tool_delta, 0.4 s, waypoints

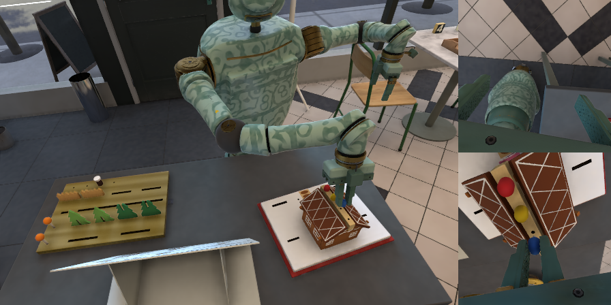R 266 595 420, 3 96 -26, 99 0 12, 15. L 550 563 913, 0 100 0, -4 0 -100, 110. Base. Camera 763, -5 69 73, 100 7 0

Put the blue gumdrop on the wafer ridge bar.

R504500516500500500498 L500500500 B500500500
